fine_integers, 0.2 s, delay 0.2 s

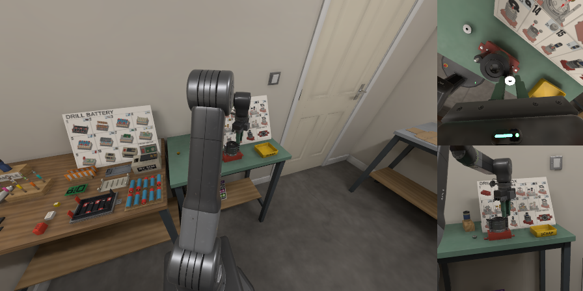R 539 -307 967, 0 0 -100, 68 -74 0, 21. Base. Camera -84 -24 1427, 78 -21 -59, -26 -97 0
53887,-30651,96737,29267,11413,-23,2114,0,0,0

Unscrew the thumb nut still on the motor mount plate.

54006,-30651,96743,21045,23341,-34,13,1,8,2
